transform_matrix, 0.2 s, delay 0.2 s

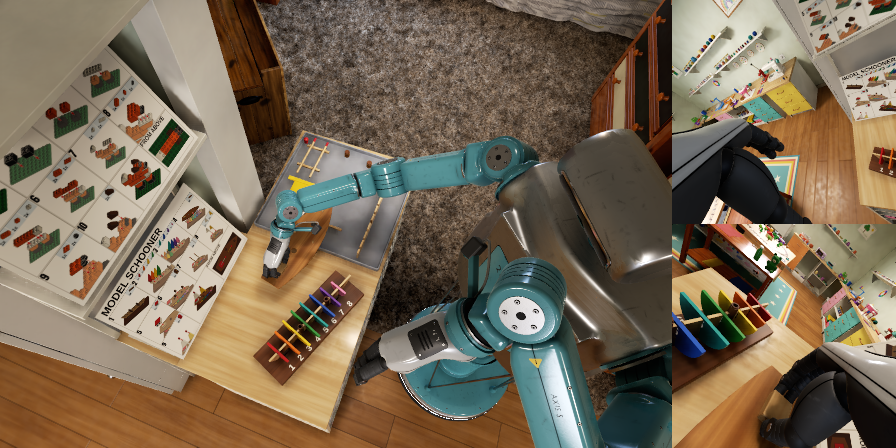R 574 -347 120, -1 0 -100, 78 63 -1, 28, tips 15 24 124, 21 67 125, 4 67 125. L 448 71 670, 0 0 -100, -100 0 0, 96, tips 15 12 123, 21 -106 124, 4 -106 125. Base. Camera 568 146 1273, -15 -44 -88, -95 33 0
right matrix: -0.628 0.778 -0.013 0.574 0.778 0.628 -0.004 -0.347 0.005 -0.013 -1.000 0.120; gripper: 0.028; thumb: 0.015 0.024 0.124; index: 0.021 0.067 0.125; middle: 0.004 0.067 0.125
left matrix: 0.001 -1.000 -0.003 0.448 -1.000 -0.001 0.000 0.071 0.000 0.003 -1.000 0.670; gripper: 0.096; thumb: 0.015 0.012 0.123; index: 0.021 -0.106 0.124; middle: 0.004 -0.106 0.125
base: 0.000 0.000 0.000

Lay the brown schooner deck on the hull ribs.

right matrix: -0.559 0.829 -0.014 0.614 0.829 0.559 -0.011 -0.253 -0.001 -0.018 -1.000 0.137; gripper: 0.013; thumb: 0.018 0.056 0.112; index: 0.020 0.046 0.118; middle: 0.005 0.055 0.121
left matrix: 0.001 -1.000 -0.004 0.448 -1.000 -0.001 -0.001 0.071 0.001 0.004 -1.000 0.670
